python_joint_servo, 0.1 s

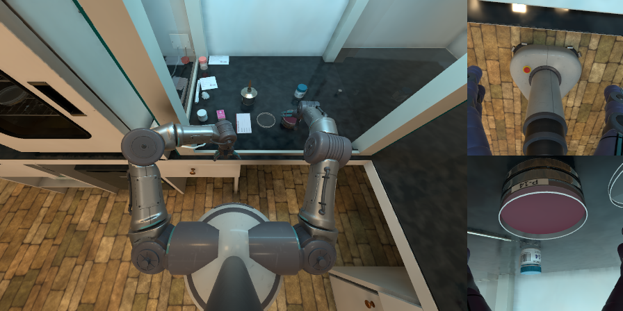R joints 119 12 0 55 -10 -29 -85, 541 -283 79, 56 -10 -82, 18 98 0, 83, tips 0 -60 90, 8 57 92, -8 57 92. L joints 122 13 59 97 121 67 -21, 325 28 74, 0 0 -100, 0 -100 0, 83, tips 0 50 96, 8 -49 97, -8 -49 97. Torso joints 173. Camera 44 0 642, 46 0 -89, 0 -100 0
right.servo_j([2.076, 0.210, 0.000, 0.959, -0.168, -0.508, -1.488])
right.gripper.move(0.083)
right.move_thumb(0.000, -0.060, 0.090)
right.move_index(0.008, 0.057, 0.092)
right.move_middle(-0.008, 0.057, 0.092)
left.servo_j([2.130, 0.220, 1.035, 1.693, 2.110, 1.166, -0.361])
left.gripper.move(0.083)
left.move_thumb(0.000, 0.050, 0.096)
left.move_index(0.008, -0.049, 0.097)
left.move_middle(-0.008, -0.049, 0.097)
torso.move(0.173)

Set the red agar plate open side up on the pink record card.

right.servo_j([2.080, 0.206, -0.005, 0.973, -0.168, -0.491, -1.478])
right.move_thumb(0.000, -0.058, 0.091)
